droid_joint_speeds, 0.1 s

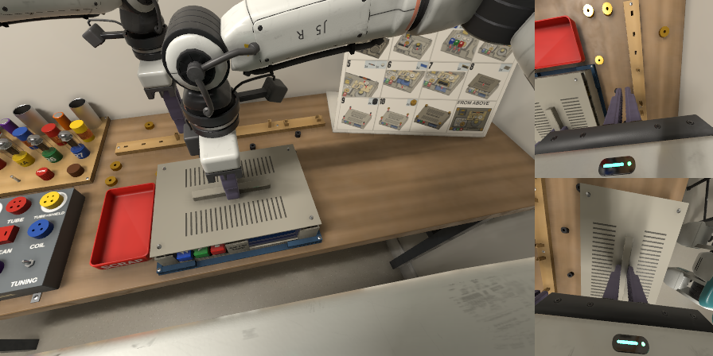R joints 105 10 -103 100 -77 78 -5, 388 14 88, 0 0 -100, -100 -3 0, 15. L joints 107 13 -119 62 -63 77 -46, 576 111 96, 0 0 -100, 100 3 0, 8. Torso joints 326. Base. Head -10 55. Camera 141 -12 464, 56 -10 -82, -17 -99 0

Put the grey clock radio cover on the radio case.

[-0.06, -0.01, -0.05, 0.00, -0.07, -0.06, 0.01, 1.00, 0.00, 0.00, 0.00, -0.01, 0.00, 0.00, 0.00, 0.93, -0.001, 0.000, 0.000, 0.00, 0.00, 0.00]
